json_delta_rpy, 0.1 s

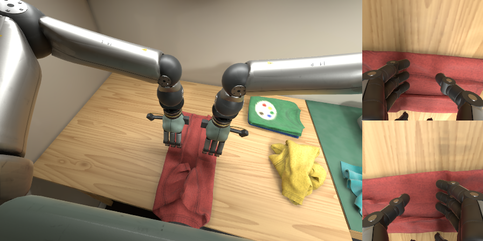R 448 -51 62, 0 5 -100, -100 4 0, 45, tips 0 -32 145, 23 32 147, 0 31 147, -23 30 146. L 456 90 63, 1 -5 -100, 100 -4 1, 45, tips 0 32 145, 23 -31 147, 0 -31 147, -23 -30 147. Base. Head 10 52. Camera 128 13 599, 61 11 -79, 17 -99 0

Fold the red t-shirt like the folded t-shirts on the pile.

{"right": {"position": {"x": 16.5, "y": -2.1, "z": 8.2}, "grip": 0.38, "middle": {"middle_x": 0.0, "middle_y": 1.1, "middle_z": -0.7}, "ring": {"ring_x": 0.0, "ring_y": 1.8, "ring_z": -0.1}}, "left": {"position": {"x": 17.0, "y": 0.0, "z": 8.7}, "grip": 0.37}}
